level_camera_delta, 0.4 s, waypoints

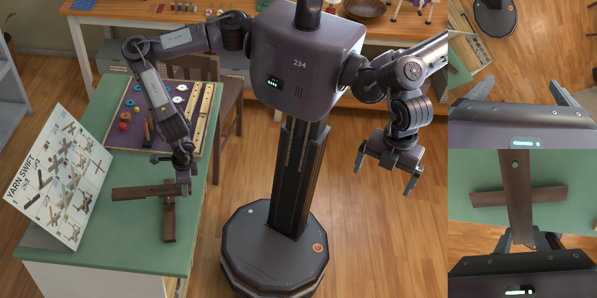R -116 1151 921, 0 100 1, -11 -1 99, 40. L 381 793 668, 0 100 0, 83 0 -56, 110. Base. Camera 2084, 1 72 69, 100 -1 0

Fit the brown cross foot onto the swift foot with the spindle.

R502504495500502500490 L500500500 B500500500
